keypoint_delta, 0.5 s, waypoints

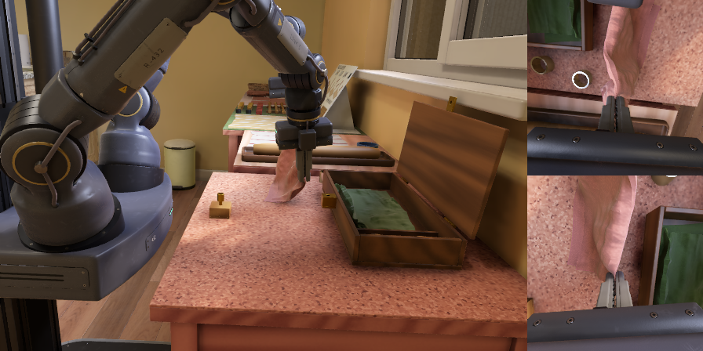R 97 247 847, 9 98 16, 99 -11 12, 2. L 82 168 1015, 11 99 0, -99 11 3, 2. Base. Camera 314, 1 28 96, 100 -4 0

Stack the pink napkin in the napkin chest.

R479421484500504464510503458 L500500500505500500496501500 B500500500
